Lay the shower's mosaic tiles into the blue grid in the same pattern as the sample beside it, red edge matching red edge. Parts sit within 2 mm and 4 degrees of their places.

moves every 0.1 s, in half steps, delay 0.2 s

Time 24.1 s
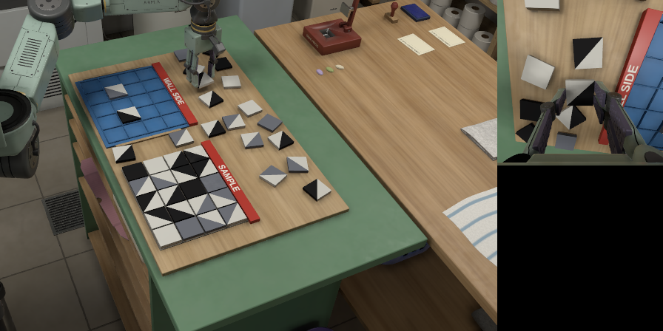C544 R486757596500600500418500442047e400700569

R400496493497516500500e401490492
R394506491497516500500e399492487
R411512492499512502500
R430516494499510502500
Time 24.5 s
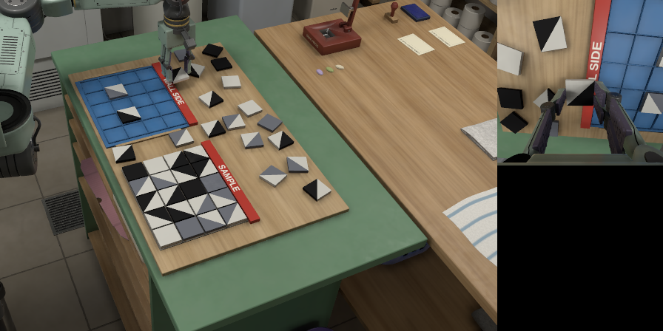C544 R466755594501600500413501451047e380698567

R457514496499508502500
R474510497
hold
hold
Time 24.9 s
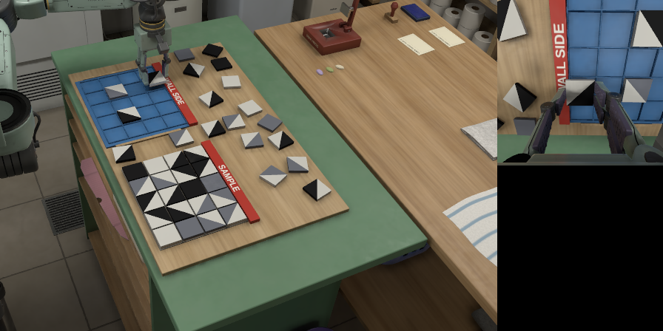C544 R456758593500600500410500456047e370699565

R500500500
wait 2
R499508502
R499518502
R500518500
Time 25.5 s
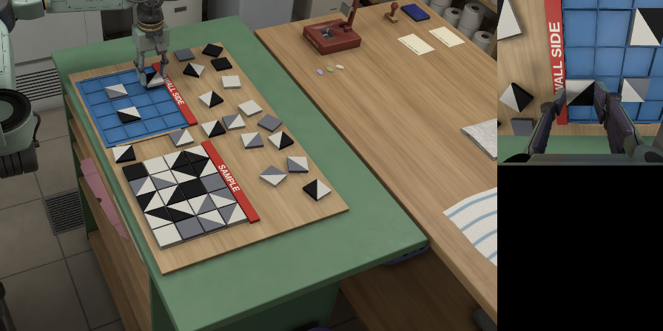C544 R455758593500600500410500456047e369699565

R500512500
R500506500
R500504500500500500510
R500502500500500500509
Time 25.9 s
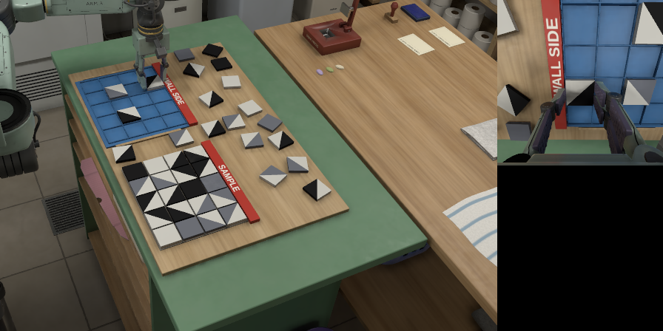C544 R455761593500600500410500456047e369701566

hold
hold
hold
hold
